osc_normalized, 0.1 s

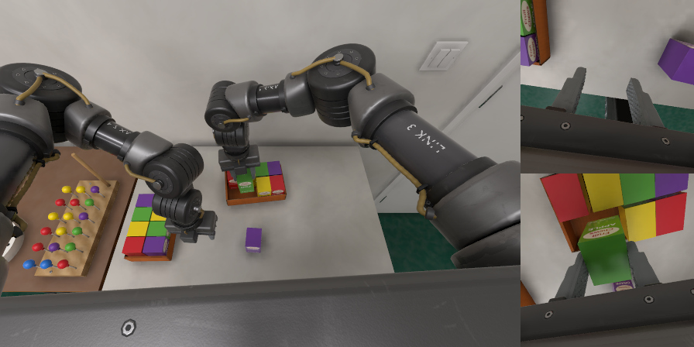R 502 26 153, 1 -8 -100, 7 -99 8, 46. L 320 149 148, 0 0 -100, -11 -99 0, 52. Base. Head -3 58. Camera 119 -4 775, 53 -3 -85, -6 -100 0

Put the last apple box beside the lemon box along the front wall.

[0.006, 0.002, -0.040, -0.028, 0.003, 0.000, 0.20, 0.000, 0.000, 0.000, 0.000, 0.000, 0.000, 0.05, 0.000, 0.000, 0.000, 0.000, 0.000]
